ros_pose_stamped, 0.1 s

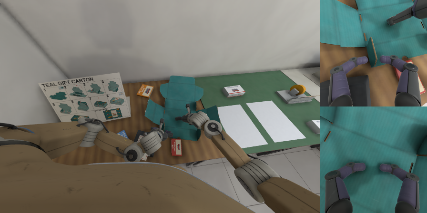R 483 -49 0, 50 26 -83, 44 -90 -2, 30, tips 0 -26 126, 0 21 126. L 333 60 46, 59 -10 -80, -10 -99 6, 26, tips 0 22 130, 0 -21 131. Base. Head 14 55. Camera 83 18 658, 56 14 -82, 24 -97 0
right_pose: {position: {x: 0.4833, y: -0.0487, z: 0.0005}, orientation: {x: -0.931, y: -0.214, z: -0.286, w: 0.074}}
right_gripper: {position: 0.0298}
right_thumb: {thumb_x: 0.0000, thumb_y: -0.0256, thumb_z: 0.1263}
right_index: {index_x: 0.0000, index_y: 0.0208, index_z: 0.1261}
left_pose: {position: {x: 0.3331, y: 0.0604, z: 0.0462}, orientation: {x: 0.947, y: -0.036, z: 0.315, w: 0.042}}
left_gripper: {position: 0.0256}
left_thumb: {thumb_x: 0.0000, thumb_y: 0.0216, thumb_z: 0.1305}
left_index: {index_x: 0.0000, index_y: -0.0206, index_z: 0.1305}
base: {forward: 0.0000, left: 0.0000, turn_left: 0.000}
head: {pan: 0.245, tilt: 0.959}

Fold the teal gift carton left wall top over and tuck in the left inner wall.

right_pose: {position: {x: 0.4837, y: -0.0509, z: -0.0073}, orientation: {x: -0.932, y: -0.213, z: -0.284, w: 0.072}}
right_gripper: {position: 0.0397}
right_thumb: {thumb_x: 0.0000, thumb_y: -0.0283, thumb_z: 0.1297}
right_index: {index_x: 0.0000, index_y: 0.0270, index_z: 0.1304}
left_pose: {position: {x: 0.3334, y: 0.0620, z: 0.0464}, orientation: {x: 0.947, y: -0.037, z: 0.315, w: 0.042}}
left_gripper: {position: 0.0139}
left_thumb: {thumb_x: 0.0000, thumb_y: 0.0150, thumb_z: 0.1299}
left_index: {index_x: 0.0000, index_y: -0.0155, index_z: 0.1305}
base: {forward: 0.0001, left: 0.0000, turn_left: 0.000}
